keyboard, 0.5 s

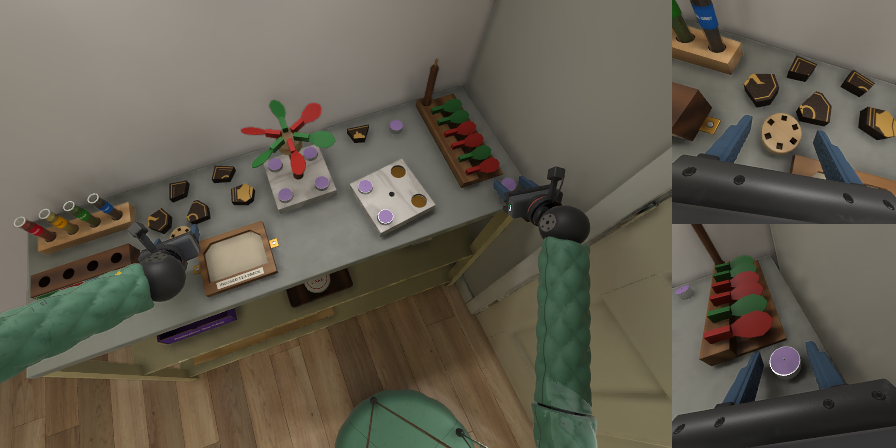R 393 811 465, -14 56 82, 99 0 17, 55. L -422 780 326, -29 68 68, 92 0 40, 79. Base. Camera 1696, -5 91 41, 100 5 0

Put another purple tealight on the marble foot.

R> x21
